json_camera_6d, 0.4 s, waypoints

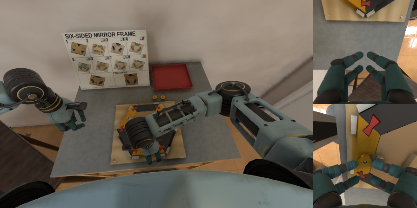R -15 188 525, 15 49 86, -25 -82 51, 24, tips 18 -20 108, 19 20 108, -19 19 108, -19 -19 108. L -313 73 480, 0 53 85, 10 85 -52, 7, tips 19 12 131, 19 -11 131, -19 -12 131, -19 11 131. Base. Head -5 58. Camera 587, 0 -53 -85
{"right": {"position": [-0.015, 0.188, 0.525], "rotation": [-0.958, 0.287, 0.000, -0.247, -0.822, 0.514], "gripper": 0.024, "thumb": [0.018, -0.020, 0.108], "index": [0.019, 0.020, 0.108], "middle": [-0.019, 0.019, 0.108], "ring": [-0.019, -0.019, 0.108]}, "left": {"position": [-0.313, 0.073, 0.480], "rotation": [0.995, -0.087, 0.052, 0.101, 0.845, -0.524], "gripper": 0.007, "thumb": [0.019, 0.012, 0.131], "index": [0.019, -0.011, 0.131], "middle": [-0.019, -0.012, 0.131], "ring": [-0.019, 0.011, 0.131]}, "base": [0.000, 0.000, 0.000], "head": [-0.088, 1.012]}

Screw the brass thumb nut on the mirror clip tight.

{"right": {"position": [-0.030, 0.174, 0.533], "rotation": [-0.269, 0.888, -0.374, -0.962, -0.230, 0.145], "gripper": 0.026, "thumb": [0.018, -0.021, 0.109], "index": [0.019, 0.021, 0.109], "middle": [-0.019, 0.021, 0.109], "ring": [-0.019, -0.021, 0.109]}, "left": {"position": [-0.313, 0.073, 0.481], "rotation": [0.995, -0.087, 0.052, 0.101, 0.845, -0.525], "gripper": 0.007, "thumb": [0.019, 0.012, 0.131], "index": [0.019, -0.012, 0.131], "middle": [-0.019, -0.012, 0.131], "ring": [-0.019, 0.012, 0.131]}, "base": [0.000, 0.000, 0.000], "head": [-0.088, 1.012]}
